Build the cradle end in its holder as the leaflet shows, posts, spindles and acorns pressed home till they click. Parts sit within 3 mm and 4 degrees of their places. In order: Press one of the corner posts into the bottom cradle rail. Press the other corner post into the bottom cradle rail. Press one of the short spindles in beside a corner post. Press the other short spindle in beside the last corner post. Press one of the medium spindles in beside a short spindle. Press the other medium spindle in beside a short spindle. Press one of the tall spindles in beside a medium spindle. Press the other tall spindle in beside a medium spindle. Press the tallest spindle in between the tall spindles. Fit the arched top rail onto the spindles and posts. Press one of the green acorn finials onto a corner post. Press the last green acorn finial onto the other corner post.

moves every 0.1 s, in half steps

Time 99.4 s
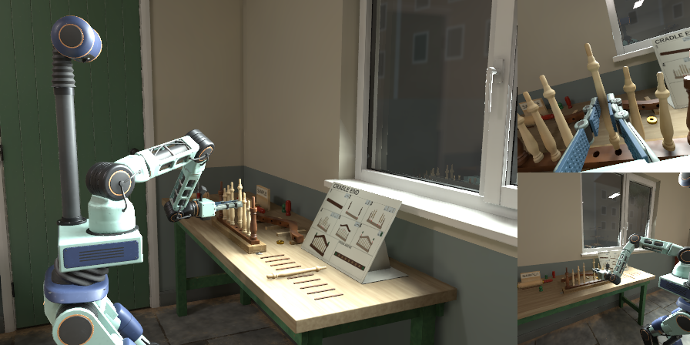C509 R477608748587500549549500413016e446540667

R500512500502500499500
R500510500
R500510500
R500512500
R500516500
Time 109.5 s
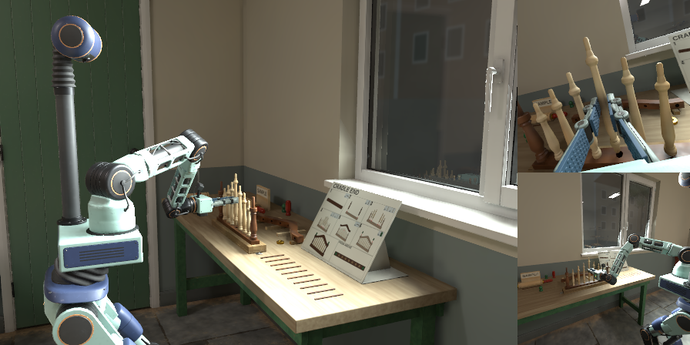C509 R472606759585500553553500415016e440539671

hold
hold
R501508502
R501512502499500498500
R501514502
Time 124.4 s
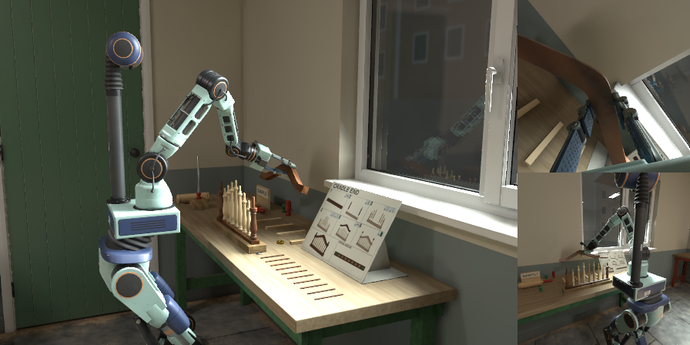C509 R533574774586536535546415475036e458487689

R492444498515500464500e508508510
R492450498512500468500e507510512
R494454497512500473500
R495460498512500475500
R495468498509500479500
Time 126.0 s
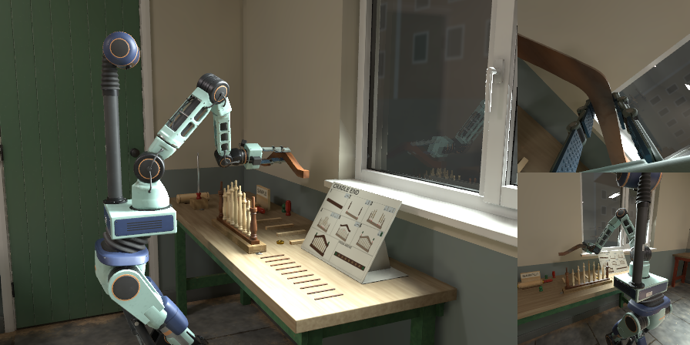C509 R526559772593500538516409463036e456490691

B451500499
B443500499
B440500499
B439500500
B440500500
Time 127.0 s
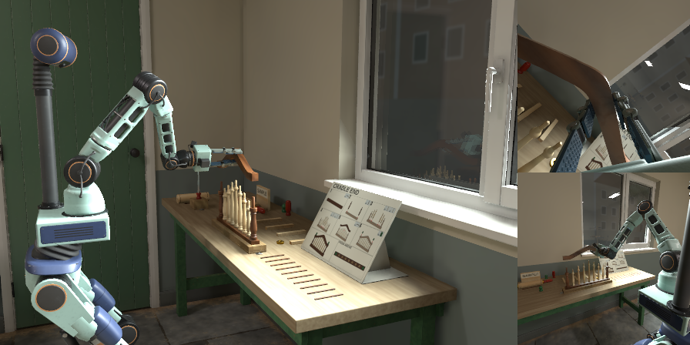C509 R475558751593500538515409462036e405490670

hold
hold
hold
hold
hold
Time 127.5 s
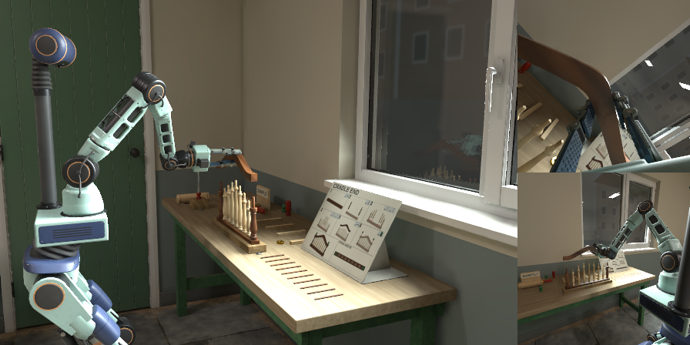C509 R475558751593500538515409462036e405490670

R500512500
R501528502
R504546503
R504552503
R503546501
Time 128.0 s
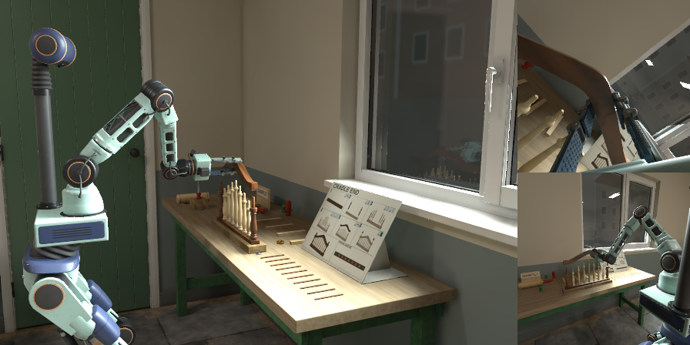C509 R476569751593500538515409462036e411496673

R501534502
R500518500500500500500
hold
hold
hold
hold
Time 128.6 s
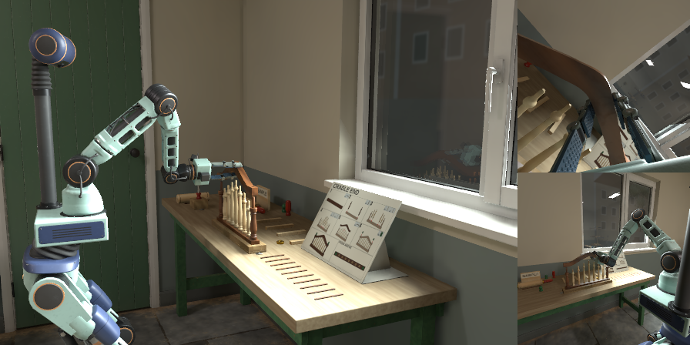C509 R476572751593500538515408463036e414500675

R500500500
R502500499
R502502499
R501506497501500502500
R500508500
R500510500
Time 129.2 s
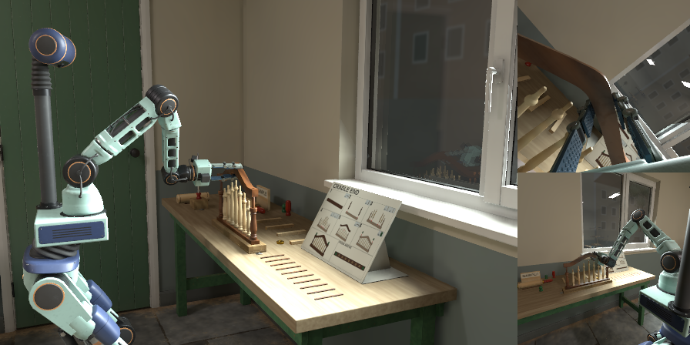C509 R476574751593501538516409463036e414501675

R500510500
R500510500
R498508501
R498508501
R499510498
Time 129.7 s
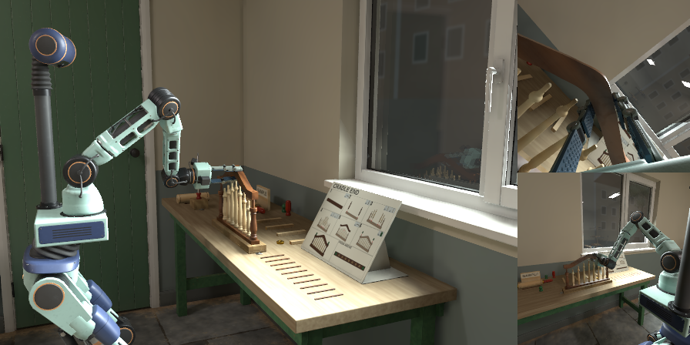C509 R476576751593501538516409463036e416503676

R499510498
R500510500
R500510500
R500510500
R500510500
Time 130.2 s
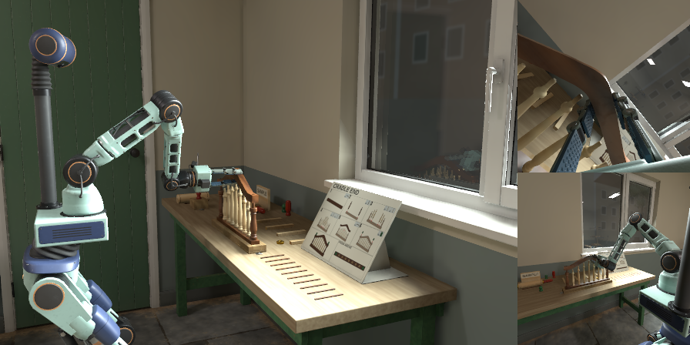C509 R476580751593501538516409463036e418505677

R500510500
R499510498
R499508498
R500508500
R500510500
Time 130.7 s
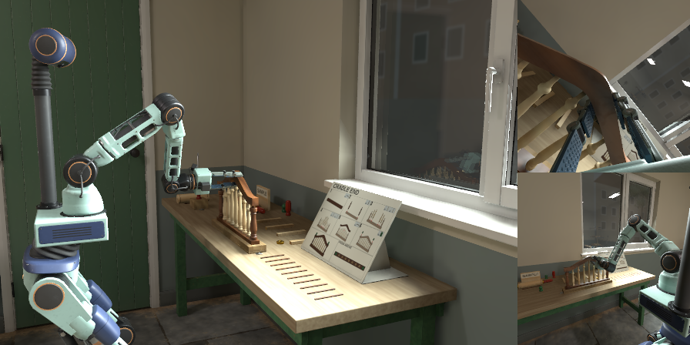C509 R476582751593501538516409463036e419508678

R500510500
R498510501
R498510501
R500510500
R499510498
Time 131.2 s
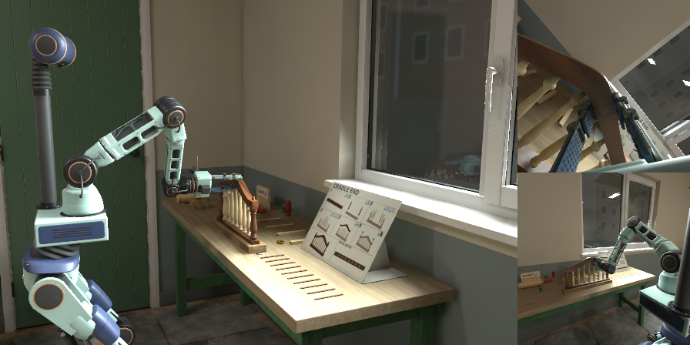C509 R476585751593500538516409463036e420510680

R499506498
R500506500
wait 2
R500502500
R500498500498500501510
hold
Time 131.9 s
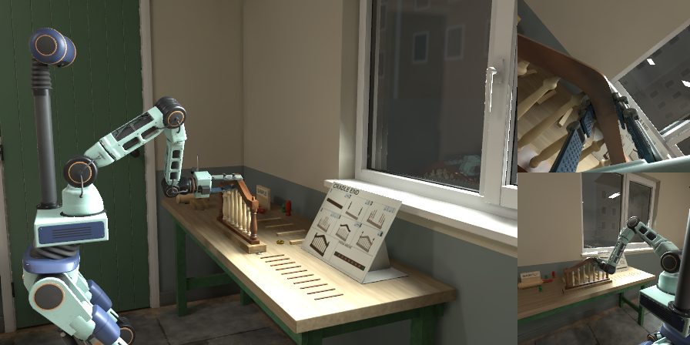C509 R476585751593500538515408463039e421511680

hold
hold
R497500499
R484500493
R467498486
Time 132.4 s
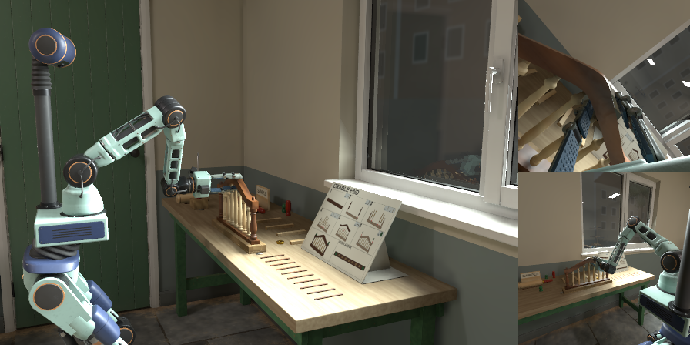C509 R475585751593500538515408463046e420510680

R446486482496496502500
R435470481489492501500
R444446490480488502500
R463438502475488505500e427408456
R481458503483492502500e465450453
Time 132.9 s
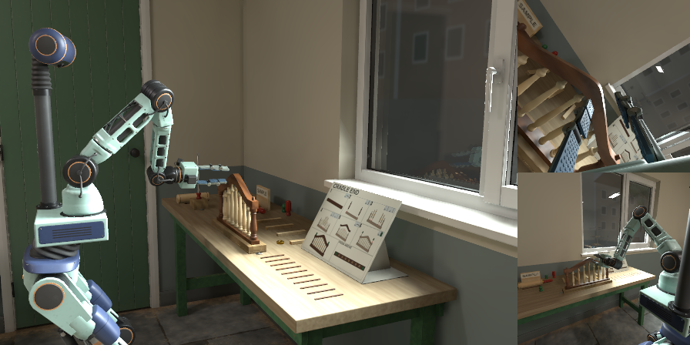C509 R461575748589508544520405476046e409494674

R493486504494496501500e515502457
Re544532460
Re548540460
Re547546458
R500494500497498499500e534536458
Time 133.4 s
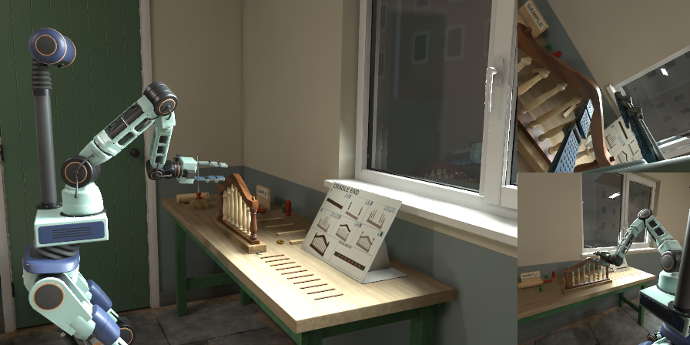C509 R460573748589510545521404480046e417500662

R490468503488492502500e476470461
R479438507477486504500
R471424509472484504500
R471428509471484505500
R473430508473484506500
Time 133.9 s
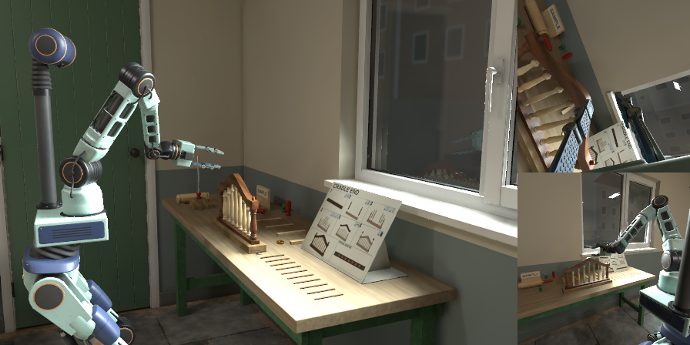C509 R455558750583523551525403502046e395481651

R474434507475484505500e344432483
R479448507480488504500e368454497
R485466506486492503500e409476505
R493484504492494502500e454490503
Re488498500
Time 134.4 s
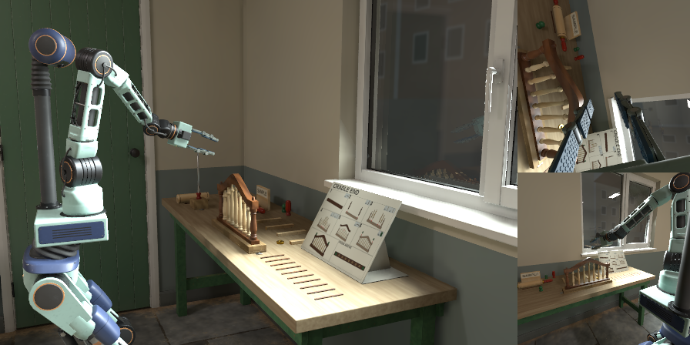C509 R450547752576534555527406521046e365470650

hold
hold
B501500500
B502502500
B503505500
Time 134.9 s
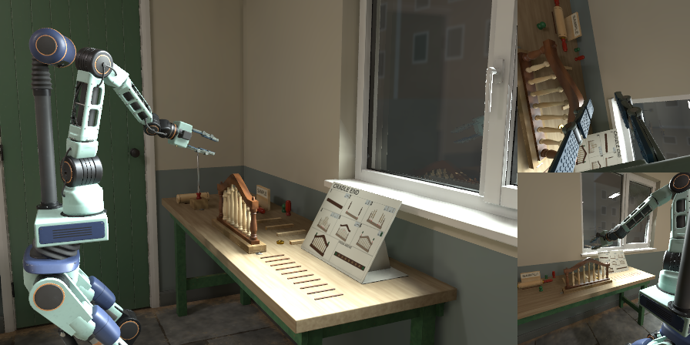C509 R450546752576534555527406521046e366470651

B506509500
B508512500
B511516500
B513519500
R501500502 B515522500
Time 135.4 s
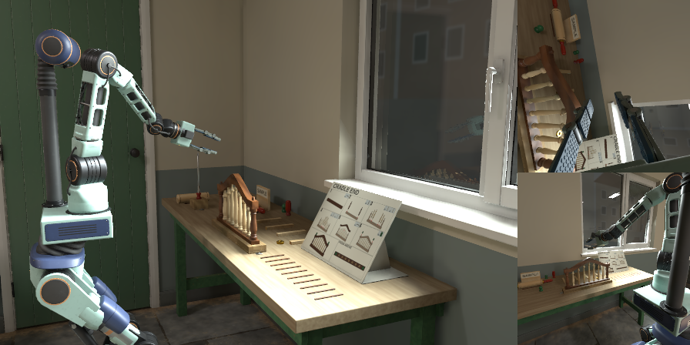C509 R452546761576534555527406521046e368470659

B516525500
B518528500
B520530500
B521532500
B522534500
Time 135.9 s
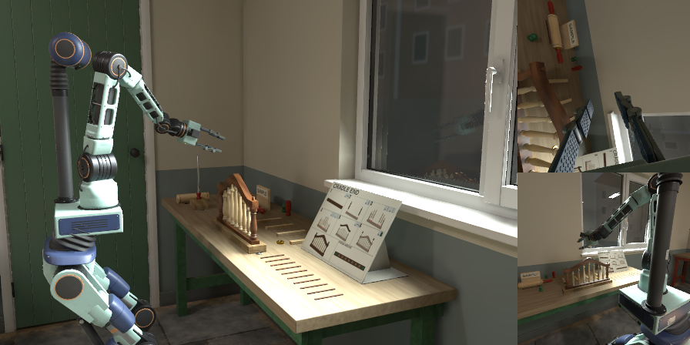C509 R456546779576534555527406521046e371470677

B523536500
B524537500
B525538500
B526539500
B525539500
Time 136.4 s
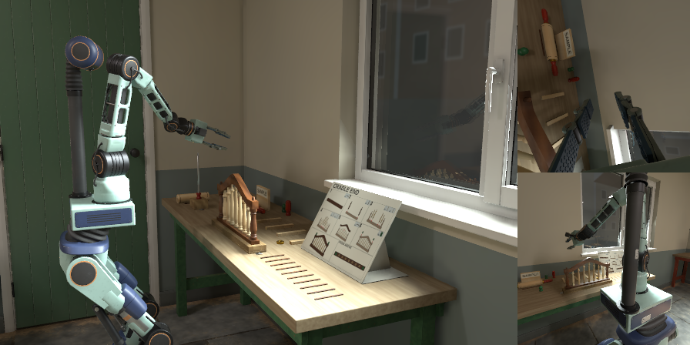C509 R461546803576534555527406521046e376470701

B525538500
B525538500
B525537500
B524536500
B522534500
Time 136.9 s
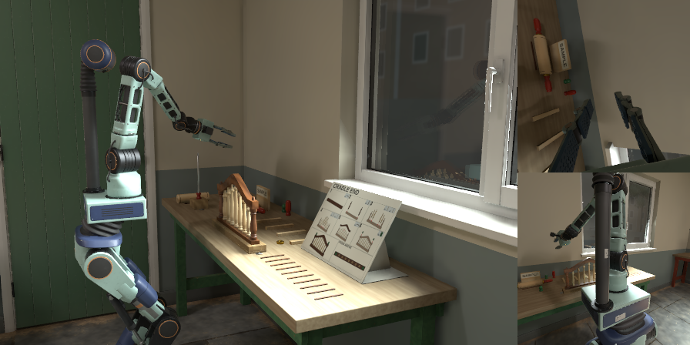C509 R466546827576534555527406521046e381470726

B521533500
B520531501
B519528501
B517525500
B514522499
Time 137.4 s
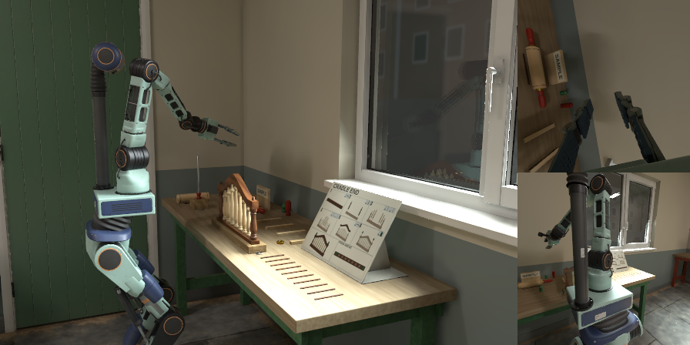C509 R470547846576534555527406521046e385470745

B512520500
B510516500
B509513500
B507509500
B504505500
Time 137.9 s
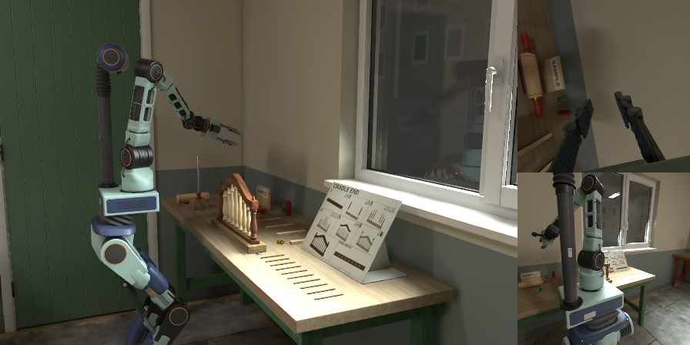C509 R472547856576534555527406521046e387470754

hold
R499498498
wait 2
R500500500
hold
R499500503
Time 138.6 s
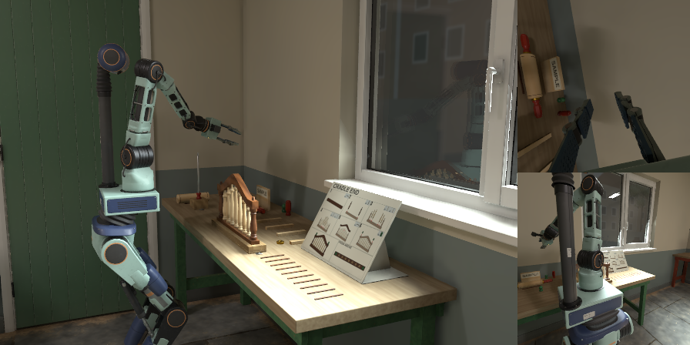C509 R472546856576534555527406521046e387470754

R498500508501498502500
R498502513501494502500
R497504515502492504500
R495504521500490504500
R494506526500490504500e515504503
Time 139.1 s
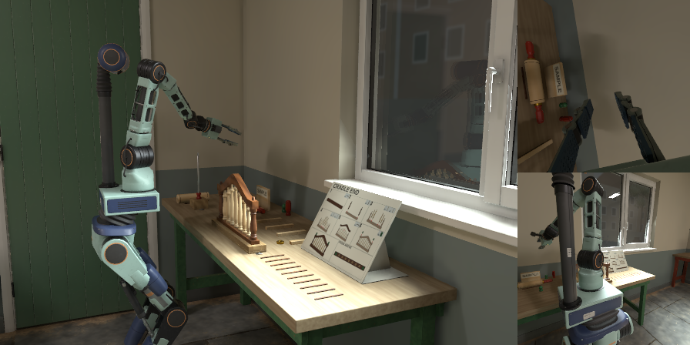C509 R471547860572536559528407522046e390471754

R493510529501488506500e517504506
R491514533499486507500e523506504
R489518534498484508500e530508504
R486524537498482508500e532508508
R486530537496482509500e532510512
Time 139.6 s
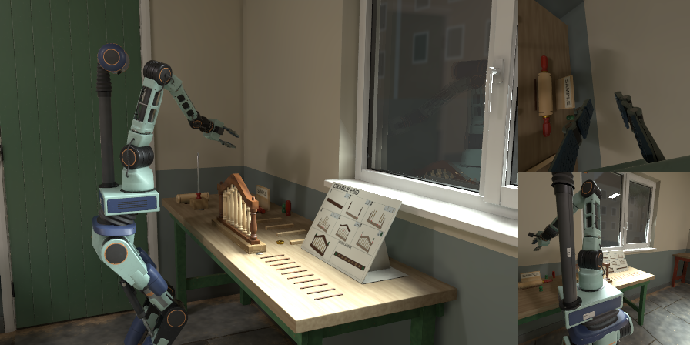C509 R468551869561541568531409527046e397472756

R485540538492482511500e535512517
R482546537490480510500e537512521
R478554535489478509500e535514526
R476562531487480509500e534516532
R475570530482480510500e533516539
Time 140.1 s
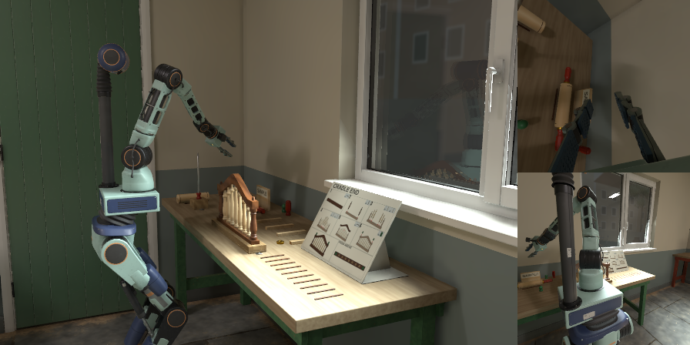C509 R463565879544552573533415541046e406476762

R474578523480478509500e530516545
R473586517477478508500e525518550
R472590511474480507500e520520553
R472592507472480504500
R474592498471480502500
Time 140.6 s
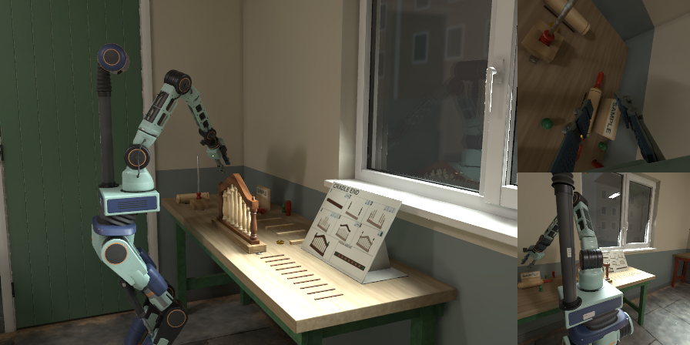C509 R456589884525570566528429565046e414481776

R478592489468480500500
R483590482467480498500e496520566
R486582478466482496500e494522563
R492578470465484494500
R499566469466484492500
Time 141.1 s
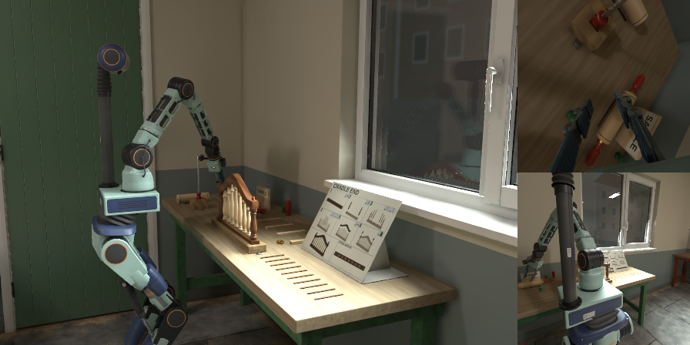C509 R452612879517588545512452587046e413487793

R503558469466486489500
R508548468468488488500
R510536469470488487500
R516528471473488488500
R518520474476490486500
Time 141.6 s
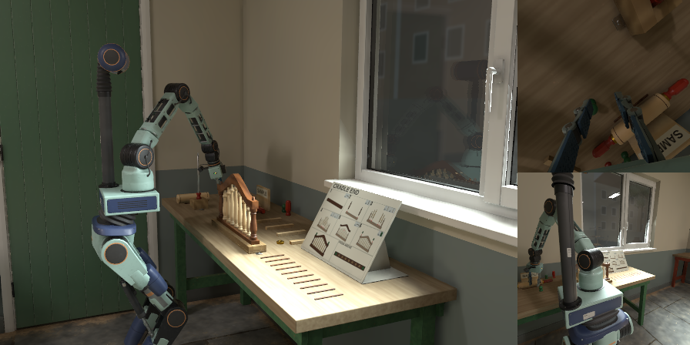C509 R454625871522595521497479598046e406492808

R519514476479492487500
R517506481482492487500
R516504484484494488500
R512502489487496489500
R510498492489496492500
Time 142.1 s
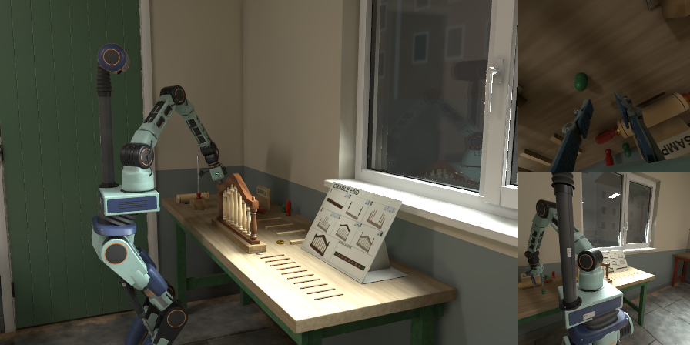C509 R458627866532595507489496599046e400495815

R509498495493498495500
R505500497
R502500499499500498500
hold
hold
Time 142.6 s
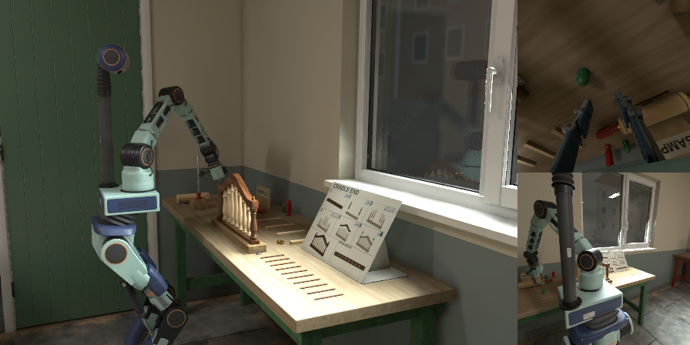C509 R460627865534594505488500599046e399496816

R500498500
R499480498
R496458497
R481444490500510500500
R463450479498522501500
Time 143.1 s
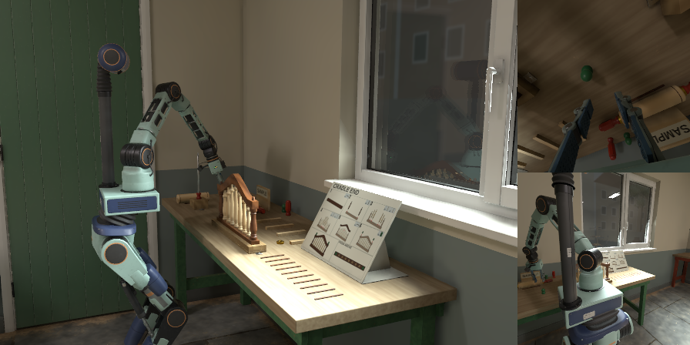C509 R457617863534594503493500600046e396491812

R447494470498526501500
R442542466499528498500
R461560476499524498500
R487550489498516501500
R500528496
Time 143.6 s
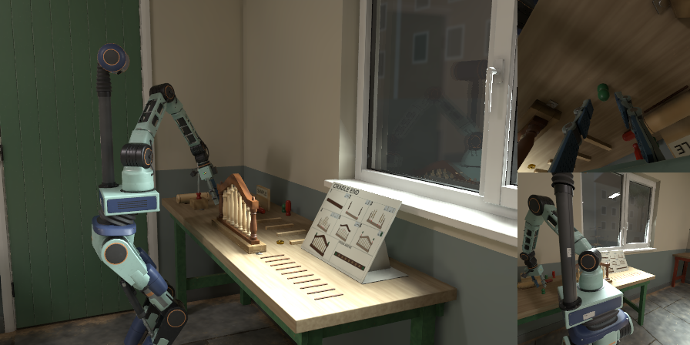C509 R447627857534594495513501599046e388493817

R501508497500502500500
R499500498
R500500500
R503502501
R506514499
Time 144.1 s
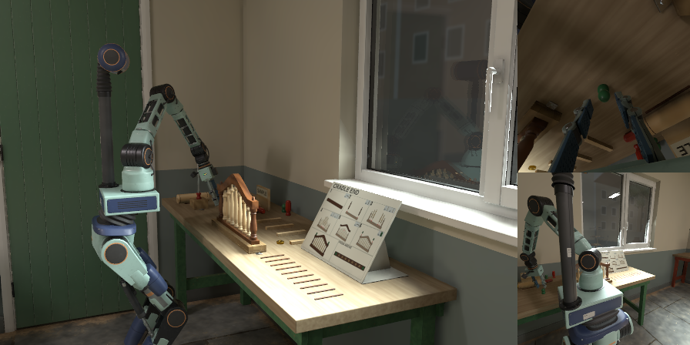C509 R448628857534594495513500599046e388493818

R511528499
R511532499
R509528500
R509524500
R508522498
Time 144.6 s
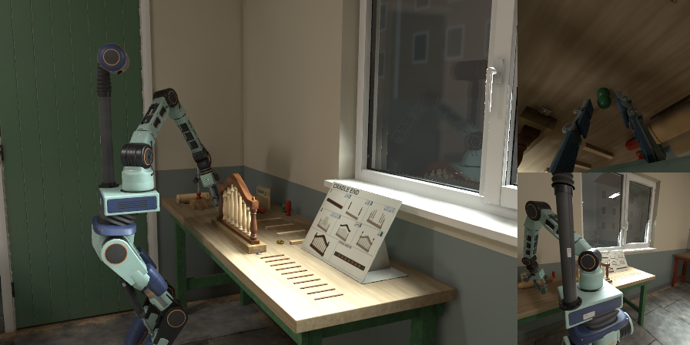C509 R450635857534594495513501599046e391498822

R508522498
R509522500
R509522500
R506520499
R504512498
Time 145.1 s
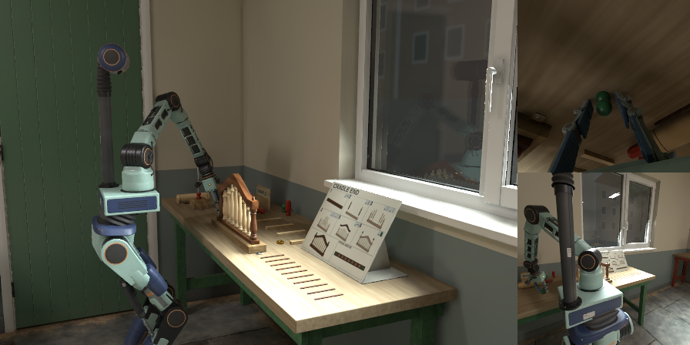C509 R452641856534594495513501599046e393503825

R502504499
hold
R500500500500500500460
R500500500500500500460
R500500500500500500460
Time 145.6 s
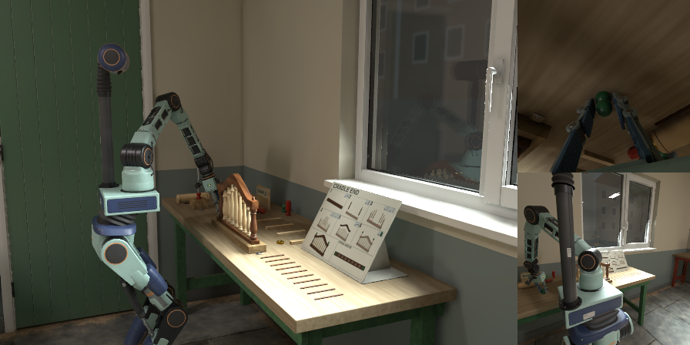C509 R453641856534594495513500599030e393503826

R500500500500500500464
hold
hold
hold
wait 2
Re486502508
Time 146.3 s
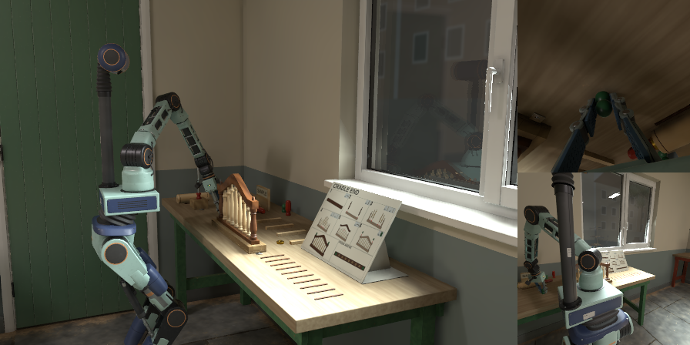C509 R453641856534594495513500599028e393503826

Re475506512
Re475508512
R500492500e479502507
R500474500
R500454496
